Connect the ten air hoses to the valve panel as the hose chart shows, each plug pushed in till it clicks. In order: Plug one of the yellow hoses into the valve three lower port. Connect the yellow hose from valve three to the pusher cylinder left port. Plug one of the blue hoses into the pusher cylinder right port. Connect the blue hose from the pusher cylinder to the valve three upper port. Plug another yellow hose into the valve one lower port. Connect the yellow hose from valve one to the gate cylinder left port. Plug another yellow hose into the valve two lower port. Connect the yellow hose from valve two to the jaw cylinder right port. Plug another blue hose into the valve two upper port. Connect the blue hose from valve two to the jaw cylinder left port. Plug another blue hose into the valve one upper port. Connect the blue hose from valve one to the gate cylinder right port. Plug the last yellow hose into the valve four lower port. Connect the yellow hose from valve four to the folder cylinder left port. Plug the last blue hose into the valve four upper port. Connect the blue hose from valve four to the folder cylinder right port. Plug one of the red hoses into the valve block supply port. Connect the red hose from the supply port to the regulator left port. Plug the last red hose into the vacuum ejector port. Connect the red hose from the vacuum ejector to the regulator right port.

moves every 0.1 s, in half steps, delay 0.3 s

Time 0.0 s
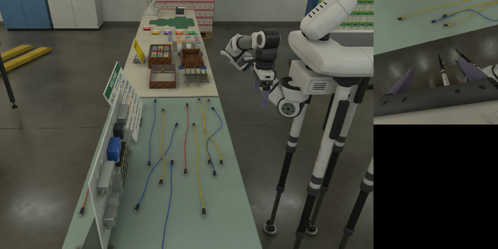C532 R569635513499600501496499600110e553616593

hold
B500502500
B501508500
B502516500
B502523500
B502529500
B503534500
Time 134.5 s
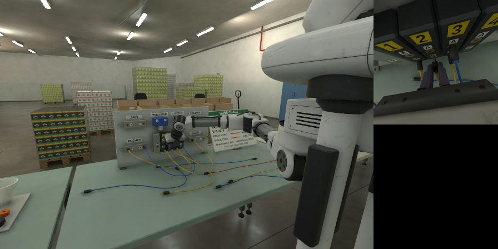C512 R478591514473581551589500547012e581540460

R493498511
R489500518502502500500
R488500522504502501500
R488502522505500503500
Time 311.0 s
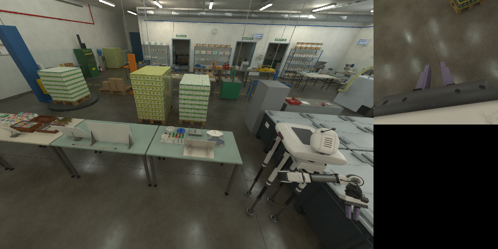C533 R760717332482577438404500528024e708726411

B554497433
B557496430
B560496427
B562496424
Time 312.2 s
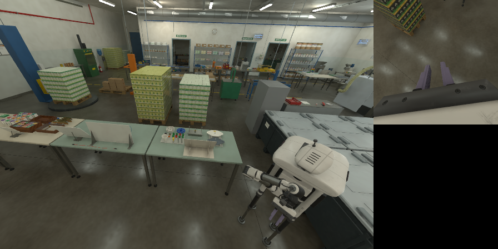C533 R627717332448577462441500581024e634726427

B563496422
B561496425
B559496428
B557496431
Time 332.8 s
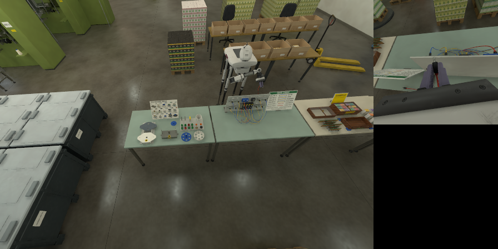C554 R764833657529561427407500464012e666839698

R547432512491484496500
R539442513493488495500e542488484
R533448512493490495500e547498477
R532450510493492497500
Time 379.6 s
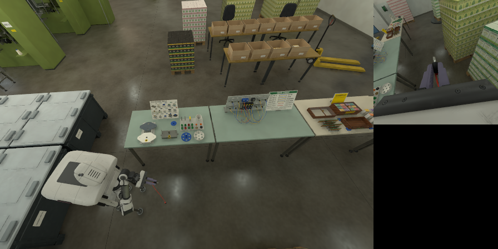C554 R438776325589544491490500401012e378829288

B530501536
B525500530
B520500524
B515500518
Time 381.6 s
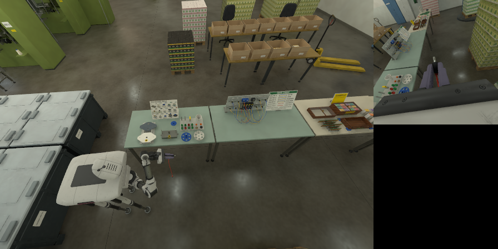C554 R461776375589542518520500402012e413829317

R479500604503476493500
R479500604503476493500
R479500604503476493500e513500546
R478500602503476495500e511500547
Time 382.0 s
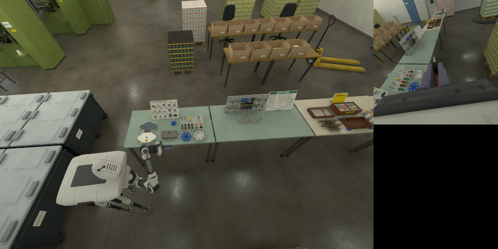C554 R456776397586537534537500407012e417829327

R476500602505476495500e512502551
R477500604505476493500e515508556
R480500599503476493500e519520572
R482500581503480495500e516520566
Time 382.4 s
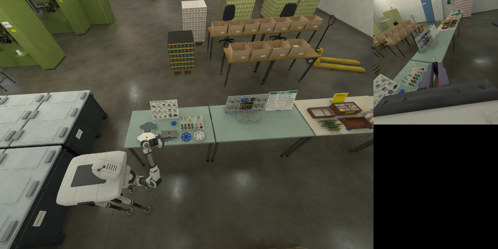C554 R451776420580533550553500415012e419829338

R487500559504486497500
R491500530
R498500509
R500500500500498500500
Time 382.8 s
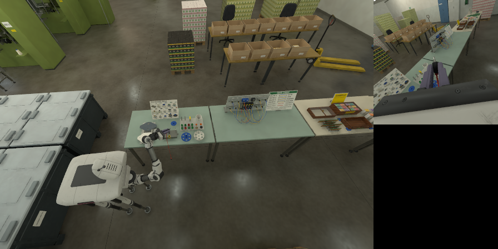C554 R447776439572528563566500425012e422832351

hold
hold
hold
B502500500
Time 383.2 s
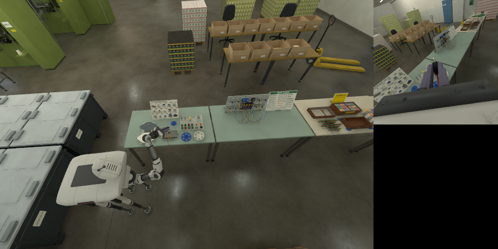C554 R446776442571528565567500426012e422833352

B506500500
B511500500
B516499500
B522499500
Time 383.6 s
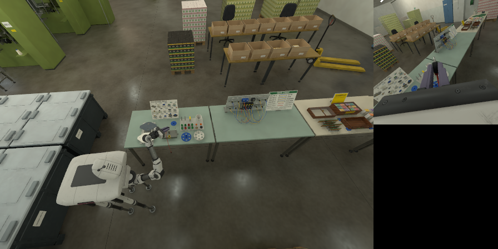C554 R447776442571528565567500426012e423833352

B528499499
B533499499
B537499500
R502500500 B541499500
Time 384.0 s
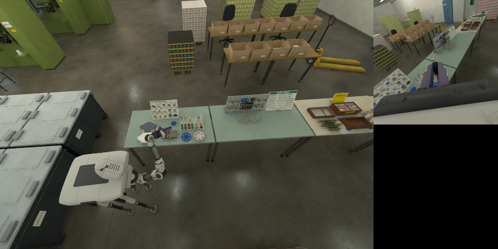C554 R455776442571528565567500426012e432833352

B545499500
B550499499
B554499499
B558499500
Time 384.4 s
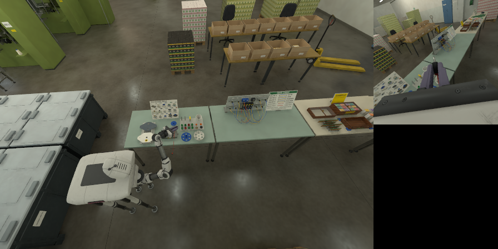C554 R472776443571528565567500426012e450833353

B561498500
B563498499
B566498499
B568498499
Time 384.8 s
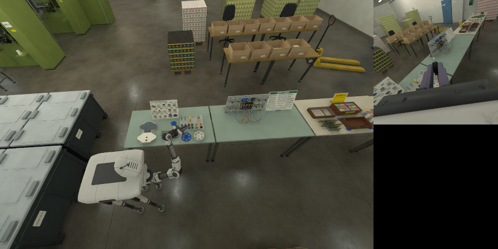C554 R496776445571528564567500426012e475833355

B570498500
B572498500
B573498499
B573498499
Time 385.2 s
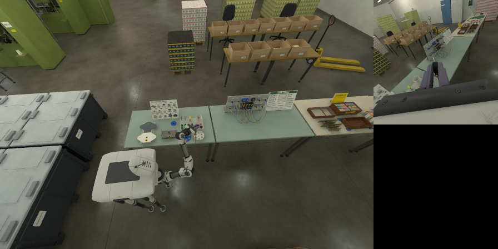C554 R530776447571528564567500426012e505833357

B573498499
B574498499
B573498499
B572499500
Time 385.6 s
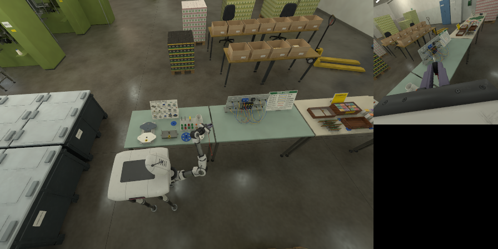C554 R562776449572528564567500426012e537833359

B571499500
B569498499
B567498499
B565498500
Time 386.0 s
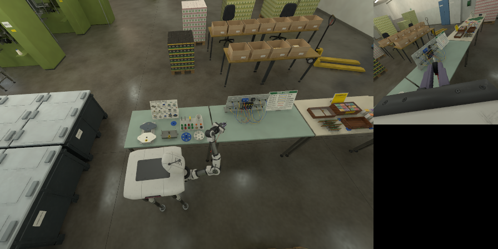C554 R594776451572528564567500425012e569833362

B562498500
B559498499
B556499499
B552499500
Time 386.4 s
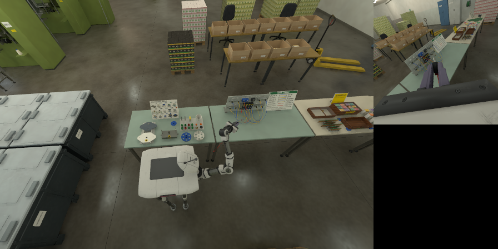C554 R619776453572528564567500425012e598833363

B548499500
B543499499
B539499499
B534499500
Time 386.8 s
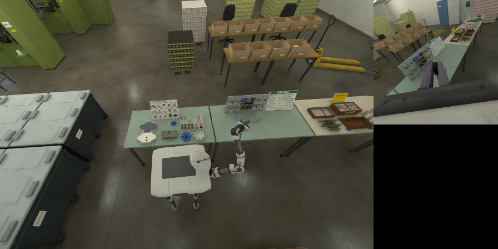C554 R644776454572528564566500425012e621833365

B529499500
B524499500
B520499500
B514500500
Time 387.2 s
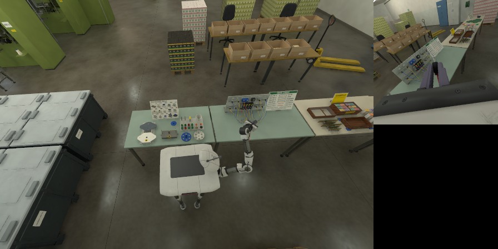C554 R660776455572528564566500425012e636833365

B509500500
hold
B503500500
B507500500
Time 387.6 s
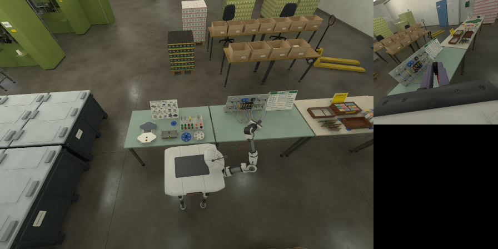C554 R668776455572528564566500425012e643833366

B513500500
B518500500
B524500500
B529500500
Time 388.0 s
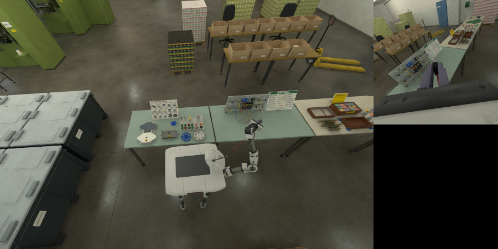C554 R671776456572528564566500425012e646833366

B534499500
B538499500
B542500500
B546500500
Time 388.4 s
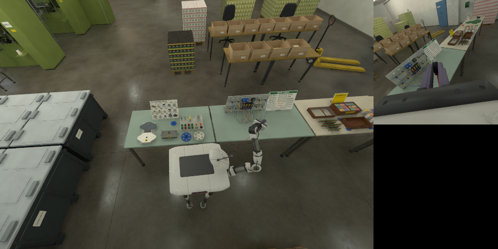C554 R681776457572528564566500425012e658833367

B551500500
B555499500
B558499500
B560499500
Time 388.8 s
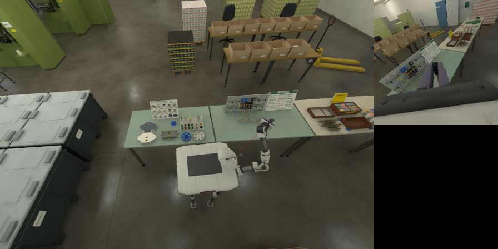C554 R700776458572528564566500425012e678833369

B563500500
B566500500
B569500500
B571499500
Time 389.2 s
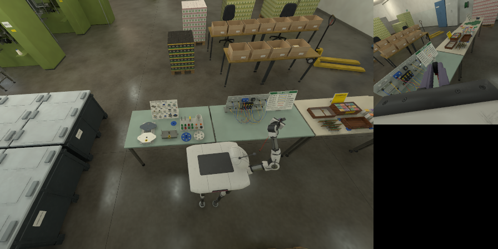C554 R726776460572528564566500425012e704833371

B572499500
B573499500
B573499500
B574500500
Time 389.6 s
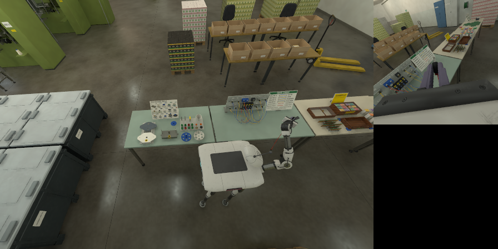C554 R760776463572528564566500425012e735833374

B574500500
B573499500
B572499500
B571500500
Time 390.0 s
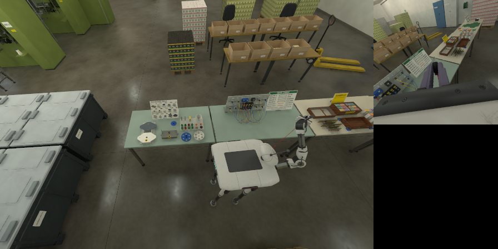C554 R789776466572528564566500425012e767833376

B570500500
B568499500
B565499500
B563499500
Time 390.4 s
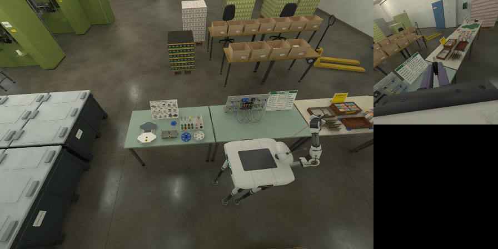C554 R820776468572528564566500425012e799833379

B560500500
B556500500
B552500500
B549499501
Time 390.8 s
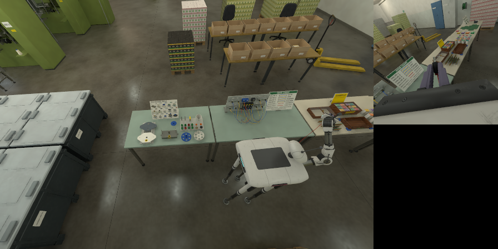C554 R849776471572528564566500425012e826833381

B545499500
B541500500
B536500500
B531500500
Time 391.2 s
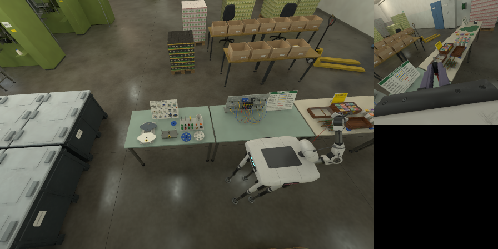C554 R874776473572528564566500425012e848833383

B526500500
B521500500
B516500500
B510500500
